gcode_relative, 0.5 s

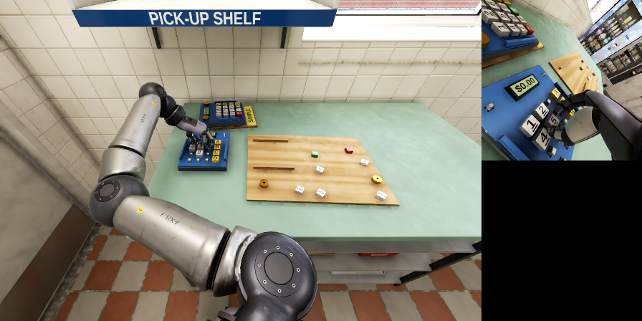R 397 -472 49, 0 0 -100, -92 -39 0, 25, tips 13 23 104, 20 60 105, 5 61 105, -9 35 50. Base. Head -67 45. Camera 82 -77 454, 28 -65 -70, -92 -39 0

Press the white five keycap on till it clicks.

G91 G1 X-0.1 Y0.3 Z9.2 A0.0 B0.0 C0.0 S31.5
M100 (thumb) -0.1 1.5 0.0
M100 (ring) 0.0 -0.6 2.9
